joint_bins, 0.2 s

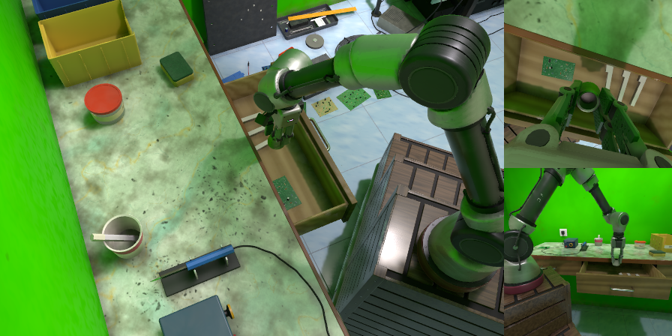R joints 99 28 110 5 39 -58, 124 -591 159, 5 -5 -100, -70 -71 0, 33. Camera 773 -411 1192, -45 -17 -88, -37 93 1

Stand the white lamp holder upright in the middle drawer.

128 129 128 128 127 128 0
